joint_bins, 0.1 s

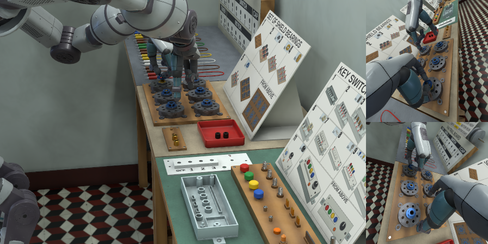R joints -13 111 24 123 95 -30 -4, 596 -308 73, -4 -4 -100, 69 73 -5, 68, tips 21 -2 153, 21 118 154, 9 54 93. L joints 72 21 -48 115 54 -84 -3, 609 -100 46, 1 0 -100, -36 93 -1, 5, tips 24 -38 134, 27 -74 136, 9 -54 83. Torso joints 392. Base. Camera -85 -1876 707, 36 84 -40, 92 -40 -1

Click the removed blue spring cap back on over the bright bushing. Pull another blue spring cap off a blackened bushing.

128 128 128 128 128 128 128 145 128 128 128 128 128 128 128 128 128 128 128 128 128 128 128 128 0 128 128 128 128 128 128 128 128 128 128 128 128 128
